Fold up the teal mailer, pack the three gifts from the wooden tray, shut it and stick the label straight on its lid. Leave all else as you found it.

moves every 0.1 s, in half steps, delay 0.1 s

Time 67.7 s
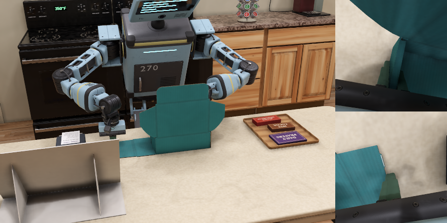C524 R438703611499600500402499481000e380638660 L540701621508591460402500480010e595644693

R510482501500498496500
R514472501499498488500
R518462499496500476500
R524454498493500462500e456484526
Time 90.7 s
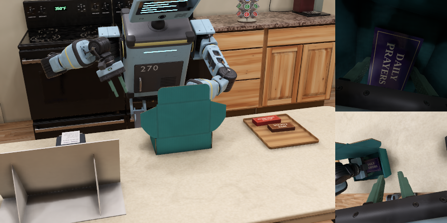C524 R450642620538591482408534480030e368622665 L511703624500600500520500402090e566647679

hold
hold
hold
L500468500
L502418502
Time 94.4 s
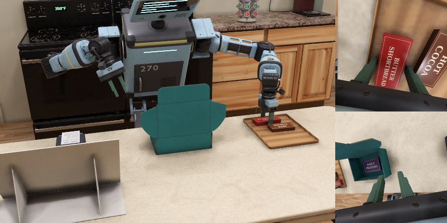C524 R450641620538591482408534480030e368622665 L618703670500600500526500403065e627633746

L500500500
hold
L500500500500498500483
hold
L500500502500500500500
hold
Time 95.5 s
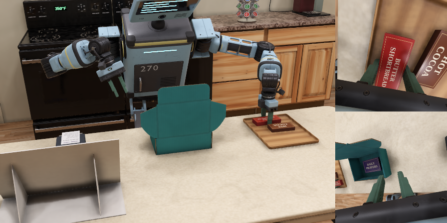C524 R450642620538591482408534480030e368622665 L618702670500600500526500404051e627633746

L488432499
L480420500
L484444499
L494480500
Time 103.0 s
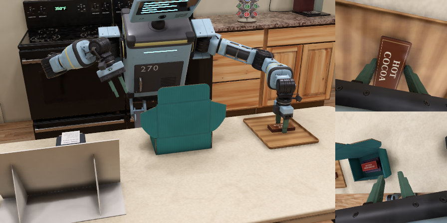C524 R451642620538591482408534480030e368622665 L631703651500600500516500401062e621639727

hold
hold
hold
hold
L500498500
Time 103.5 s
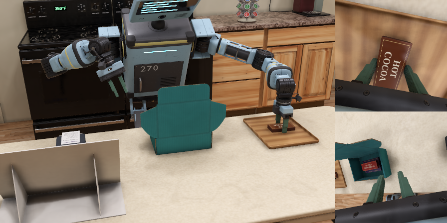C524 R450641620538591482408534480030e368622665 L631703651500600500516500401062e622639728

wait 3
L500500502500500500488
L500498504
hold
L500496502
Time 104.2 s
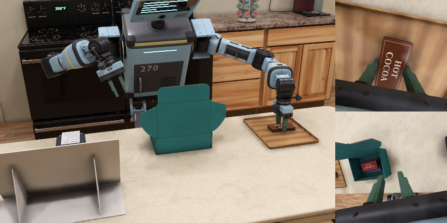C524 R450642620538591482408534480030e368622665 L631703652500600500516500401054e622639728

L500480500
L498460500
L488434499
L478420500
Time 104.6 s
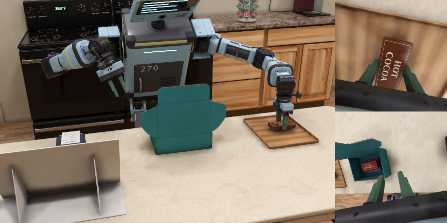C524 R450642620538591482408534480030e368622665 L631698652500600500516500401054e622637729

L484444501e506476502
hold
L500500500
hold
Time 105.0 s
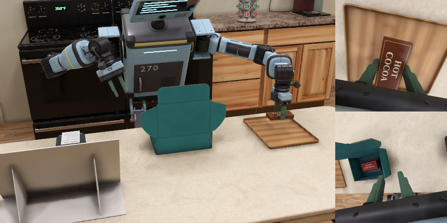C524 R450642620538591482408534480030e368622665 L627687652500600500516500401054e624633729

hold
hold
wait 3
L453468488500498500500
L406440473
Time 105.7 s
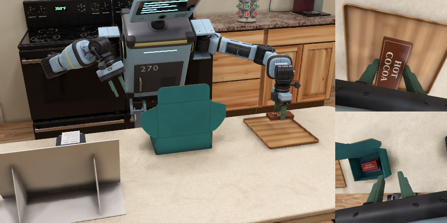C524 R450641620538591482408534480030e368622665 L628687652500600500516500401054e624633729

L381446467500498500500
L375472468
L369488466500496500500e471508440
L369494466e465508435
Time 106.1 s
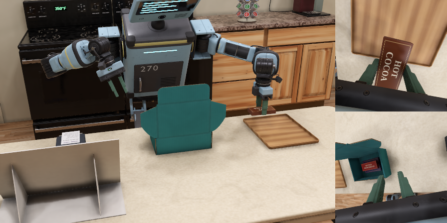C524 R450642620538591482408534480030e368622665 L600677645500600500518500402054e620633721

L371496466500498502500e457512431
L369498466500498502500e448514428
L369498466e442512428
L367500468e434510427
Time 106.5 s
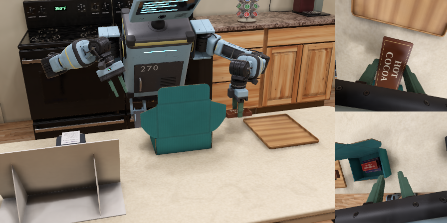C524 R450641620538591482408534480030e368622665 L571676637500600500520500402054e611636706

L369500468e428508429
L369500470e420506432
L369500470e413502435
L369500468e405498439
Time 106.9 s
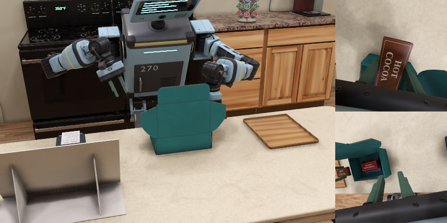C524 R450641620538591482408534480030e368622665 L542676631500600501520501402054e594638690

L369506468e399500446
L377520471e400504456
L418562480e432524481
L459598489e464542501
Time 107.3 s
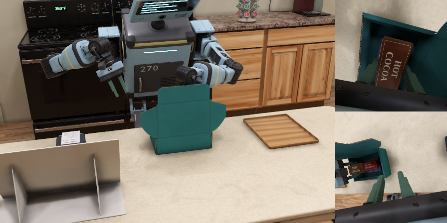C524 R450642620538591482408534480030e368622665 L515680625500600501520501402054e573638678

L488588497
L500550500
L502520500
hold
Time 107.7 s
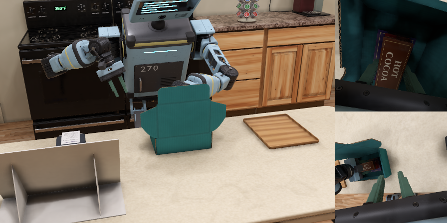C524 R451642620538591482408534480030e368622665 L512695624500600500520500402054e567645679

hold
hold
L500500500
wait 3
R500500500500500500469 L500500500500500500514
hold
hold
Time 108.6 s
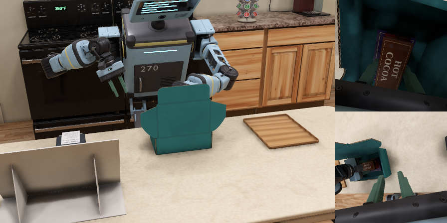C524 R450642620538591482408534480024e368622665 L512695624500600500520500402059e567645679

hold
hold
hold
L502484500500504500500
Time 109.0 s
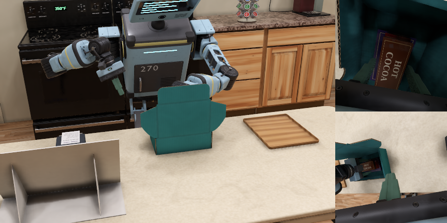C524 R450642620538591482408534480000e368622665 L512695624500600500520500402068e567645679

L502444500500512500500
L512412503500518500500
L537410511500524500500
R508494497502500500500 L564428517500526500500e559462511
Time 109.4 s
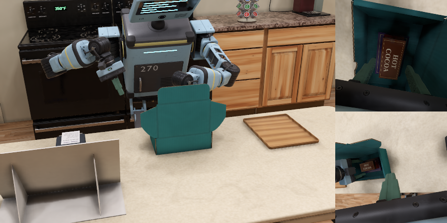C524 R450642620538591482408534480000e368622665 L514682625500600500510500400068e569640678

R527478492504500502500 L584452520500524500500e578456522
R545466486506498502500 L596466523502522500500e585462534
R551462484506496502500 L602472524502522500500e581468540
R551462484506498502500 L590474523500524500500e576464542
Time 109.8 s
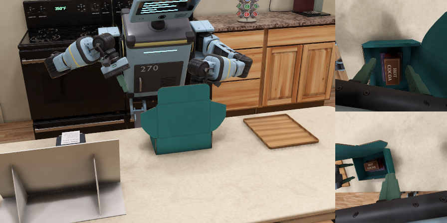C524 R457636618537592485408534481000e374620660 L533671629500600500492500400068e585632682

R549460484506498502500 L566480517494528500500e559472538
R549460484506498502500 L545484511490532503500
R549462484506498502500 L539486505490534503500
R549466484508498501500 L539486507490534503500
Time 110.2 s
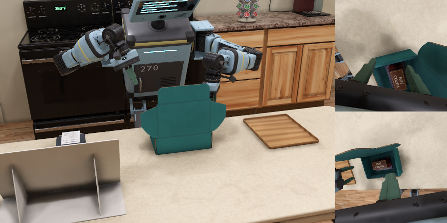C524 R468628614536593490408534481000e387614653 L547667632498600495470494405068e598627691

R551466482506498502500 L539484507488534503500
R555472482506498502500 L537484507488534503500
R559478481506498502500 L537484507488534503500
R559486479506498502500 L539486507490534503500
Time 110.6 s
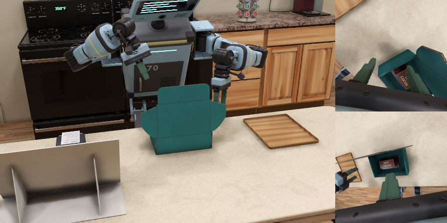C524 R480621611535593497408534481000e401609648 L555663633493599487446485417068e606626698

R561492479506498502500 L539484507490536505500
R561498479506498500500 L537484507490536505500
R561504479506498500500 L539484505488534503500
R561508479506498502500 L539484507488534503500
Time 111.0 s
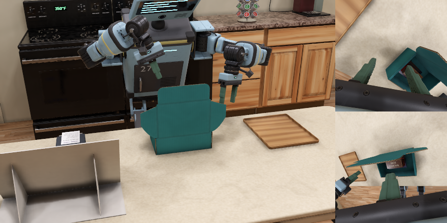C524 R493620606535594502408535481000e417605646 L564660635486597482427477436068e613626706

R561508479506498502500 L539484507488534503500
R551504482504498502500 L533488505490530503500
R527502490 L516492503
R506500498500500500500 L502498502500504500500
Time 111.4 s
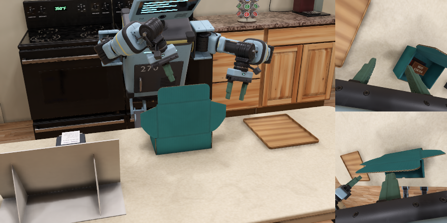C524 R505621602533594507408534481000e435601648 L571657636479595478415471456068e618626714

R496500498 L498498500
hold
hold
hold
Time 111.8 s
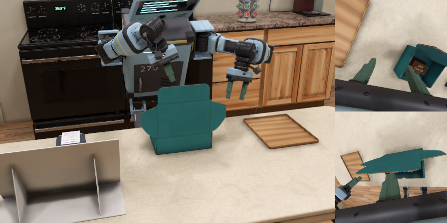C524 R504621602533594507408534481000e436601648 L571657636479595478415471456068e618626714

R500500500 L500500500
hold
hold
R494514500 L502502500500500500462
R486530499
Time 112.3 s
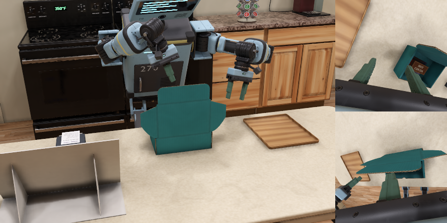C524 R504621602533594507408534481000e436601648 L571657636479595478415471456067e618626714

R488532497e475518494 L500500500
R494522500 L498498498498502500500
R497512516 L498498494494514500500
R494510529 L497496488488528501500
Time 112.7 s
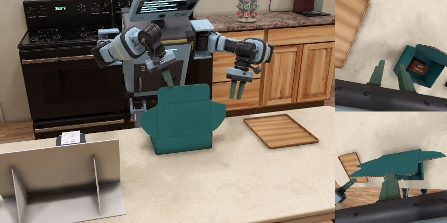C524 R502626602534594507408534481000e431604647 L571657636478595477414470458030e618625714

R493514537 L495494482486534501500
R491518541 L495494482486534499500
R493520539 L495494482486534499500
R495520535 L495494482484534501500
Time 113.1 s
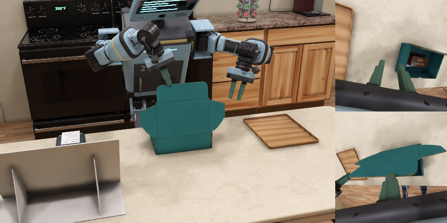C524 R500627611534594506408534481000e424608646 L570655633472592474407467484030e618626714

R494524531 L495494482486532501500
R496532528e476516498 L496494480486532499500
R496540526 L494494480486534499500
R496550522 L494494480486534501500
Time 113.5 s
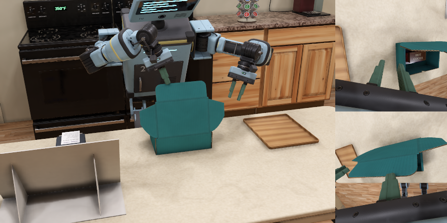C524 R499629618534594506408535481000e418611645 L569654629465589471406467512030e617628713

R497558516 L496492480484534501500
R499554512 L497498482486534499500e496498494
R499550510 L495494482486534499500
R500550506 L495492482486534501500
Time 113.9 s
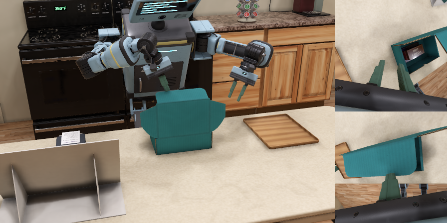C524 R498639622534594507408534481000e414616645 L568652625457586472413470539030e616629711

R500550498496502498500 L495496482486534501500
R503544490490504499500 L495494482484534499500
R505542484486506497500 L495494484484532499500
R504540480484506497500 L495494484486534501500
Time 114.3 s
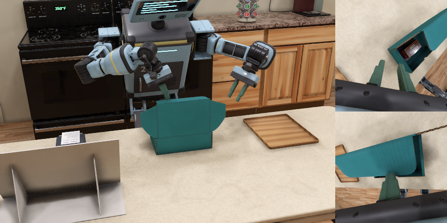C524 R499649621535594501408534481000e411622646 L566651621450582474427475563030e613630707

R504534476484506497500 L495494482486534501500
R504526478486506497500 L496494480484532499500
R498498502496502500500 L495494482486534499500
R494466527508496503500 L495494482486534499500
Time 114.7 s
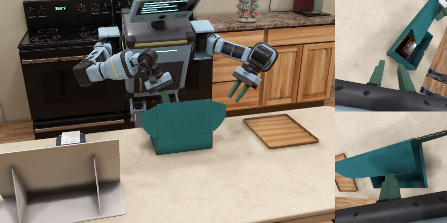C524 R499654618537593491408535481000e409625646 L565650618443579478445483582030e610630703

R492440529514494503500 L495494482484534499500
R494430523516494503500 L495492484484534499500
R487422511516494503500e516452497 L495492484486534501500
R482424503514494503500 L495494484488530501500
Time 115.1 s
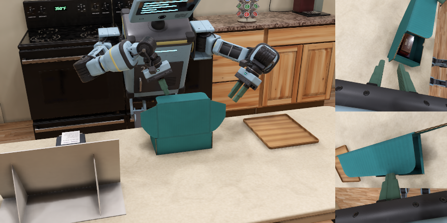C524 R498641623535594502408534481000e411620646 L564648614438577485469493595030e605629697

R488450499 L497498490492518499500
L500500496496506498500
hold
R500500500 L500500500
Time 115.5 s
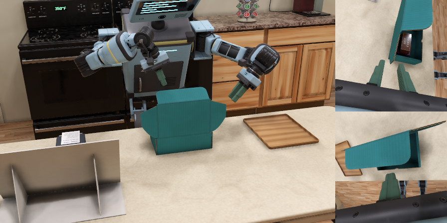C524 R495632623534594507408534481000e412614646 L563647612437577488480498598030e601628693

hold
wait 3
R498500498
hold
hold
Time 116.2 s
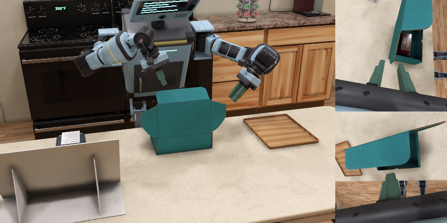C524 R495632623534594507408534481000e412614646 L563647612437577488480498598030e601628693

hold
R471500492489480493530
R442498482479458488500
R428496478475448484500
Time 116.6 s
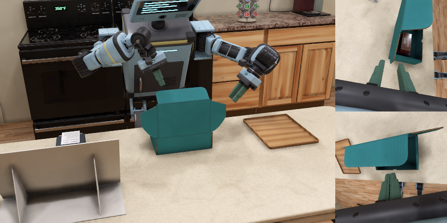C524 R491632622536593505412536469007e409615646 L564647612437577488479498598030e601628693

R432498479473448484500
R438502477473450484500
R444506474473448484500
R452512470475448484500
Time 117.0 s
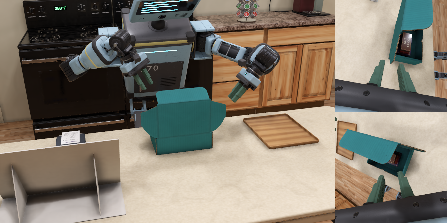C524 R477632617546589503436536432030e395620650 L563647613437577488480498598030e601628693

R459520463475448484500e469522514
R471528458473450484500e485520507
R480536455473450486500e496524504
R488542451473448484500
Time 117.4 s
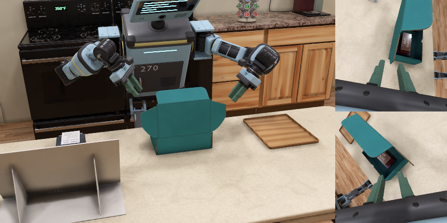C524 R469637608555583506472525407030e388625653 L563647613437577488480498598030e601628693

R492544448473448484500
R494546446473450484500
R494544450475454486500
R496526470483470491500
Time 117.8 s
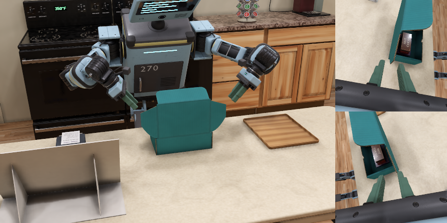C524 R467647597562577513511507401030e393631651 L563647612437577488480498598030e601628693

hold
R500500500
hold
R502504502 L498504500
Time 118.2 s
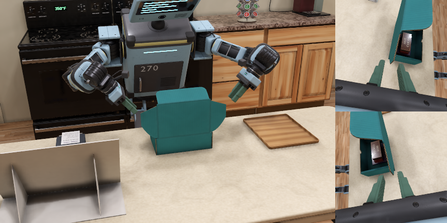C524 R466649595563576515520502402030e396632650 L563647613437577488480498598030e601628693

R510516505496502500500 L486518503498498500500
R519528511494504498500 L473532508496496498500
R525534512496504498500 L465540509494494498500e518524521
R527534510 L464540505e509524515
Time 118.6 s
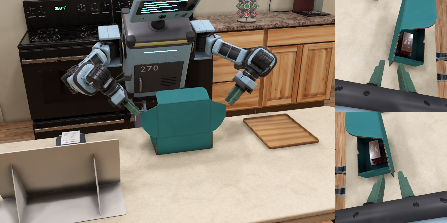C524 R469653596563577511519499402030e395634651 L559652614438577485478501597030e602631695

R529534506498502500500 L466542499e496524504
R526532504 L469538492
R516520503 L482524495
L492508499
